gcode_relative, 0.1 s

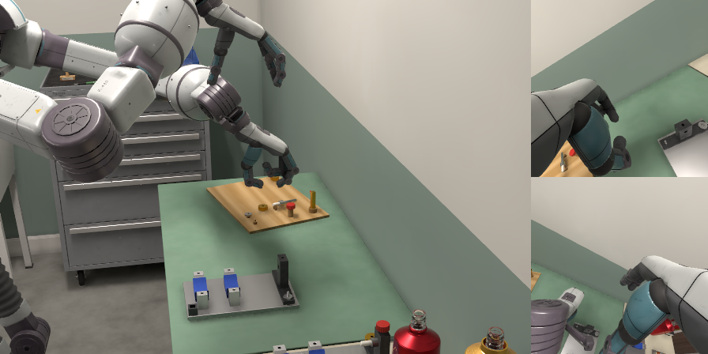R 700 -123 523, 0 0 -100, 100 0 0, 119, tips 21 -14 152, 30 130 154, 6 130 155. L 754 -37 223, 0 -8 -100, -99 -16 1, 17, tips 24 -32 133, 26 -84 135, 9 -54 93. Camera 699 -1644 892, 3 93 -37, 100 -3 -2

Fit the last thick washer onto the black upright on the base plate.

T1 G91 G1 X0.1 Y-0.1 Z0.0
T2 G91 G1 X-4.1 Y22.7 Z2.1 A0.3 B0.0 C0.0 S16.7
